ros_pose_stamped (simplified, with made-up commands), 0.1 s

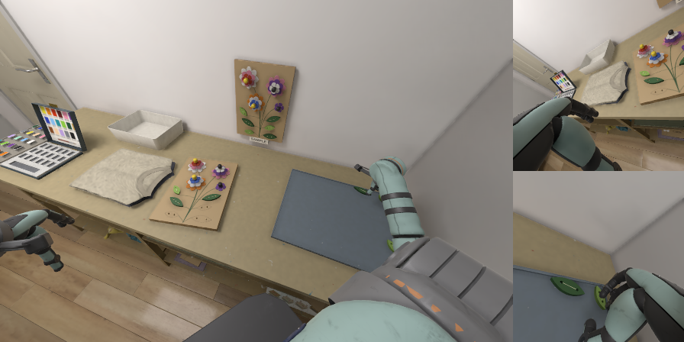R 246 -696 75, 0 1 -100, 1 -100 -1, 22, tips 13 16 91, 14 63 92, 6 36 62. L 419 205 253, 0 0 -100, -100 0 0, 81, tips 13 10 103, 18 -89 104, 3 -90 105. Base. Head -30 40. Camera 113 -44 607, 60 -38 -70, -50 -87 5
right_pose: {position: {x: 0.2458, y: -0.6957, z: 0.0752}, orientation: {x: -1.000, y: -0.005, z: 0.001, w: 0.003}}
right_gripper: {position: 0.0217}
right_thumb: {thumb_x: 0.0131, thumb_y: 0.0155, thumb_z: 0.0911}
right_index: {index_x: 0.0138, index_y: 0.0631, index_z: 0.0916}
right_middle: {middle_x: 0.0056, middle_y: 0.0364, middle_z: 0.0620}
left_pose: {position: {x: 0.4192, y: 0.2052, z: 0.2531}, orientation: {x: 0.707, y: -0.707, z: -0.001, w: 0.001}}
left_gripper: {position: 0.0806}
left_thumb: {thumb_x: 0.0128, thumb_y: 0.0103, thumb_z: 0.1033}
left_index: {index_x: 0.0178, index_y: -0.0891, index_z: 0.1043}
left_middle: {middle_x: 0.0034, middle_y: -0.0895, middle_z: 0.1052}
base: {forward: 0.0000, left: 0.0000, turn_left: 0.000}
head: {pan: -0.522, tilt: 0.699}

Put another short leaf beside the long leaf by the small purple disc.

right_pose: {position: {x: 0.2365, y: -0.7184, z: 0.0733}, orientation: {x: -0.997, y: 0.073, z: 0.003, w: 0.000}}
right_thumb: {thumb_x: 0.0131, thumb_y: 0.0155, thumb_z: 0.0912}
right_index: {index_x: 0.0138, index_y: 0.0630, index_z: 0.0917}
right_middle: {middle_x: 0.0056, middle_y: 0.0370, middle_z: 0.0614}
left_pose: {position: {x: 0.4192, y: 0.2055, z: 0.2530}, orientation: {x: 0.707, y: -0.707, z: -0.001, w: 0.001}}
